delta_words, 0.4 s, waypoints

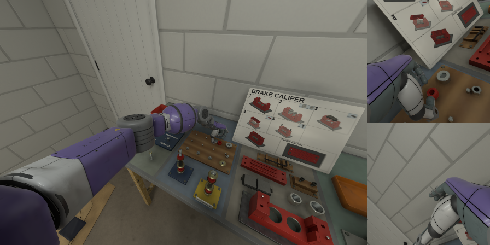R 345 55 216, -75 9 66, 63 -21 75, 96, tips 15 -12 123, 21 106 124, 4 106 125, -13 107 122. L 192 494 453, 14 97 -20, -85 1 -52, 18, tips 17 -24 106, 17 -70 108, 6 -44 74, -10 -40 66. Base. Camera 523, 0 63 78, 100 0 0

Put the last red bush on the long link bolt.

R right 0 L right 3 down 19 near 5 close 1t500499500i500500500m500500499r500500500 B500500500
